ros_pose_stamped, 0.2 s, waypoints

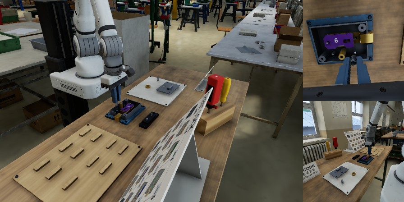R 379 -177 68, 0 1 -100, -1 -100 -1, 11. Base. Camera 843 -729 490, -40 75 -52, 87 48 2
pose: {position: {x: 0.3795, y: -0.1775, z: 0.0683}, orientation: {x: -1.000, y: 0.005, z: -0.002, w: 0.007}}
gripper: {position: 0.0115}
base: {forward: 0.0000, left: 0.0000, turn_left: 0.000}

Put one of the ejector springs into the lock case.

pose: {position: {x: 0.3811, y: -0.1801, z: 0.0511}, orientation: {x: -1.000, y: 0.004, z: -0.002, w: 0.002}}
gripper: {position: 0.0076}
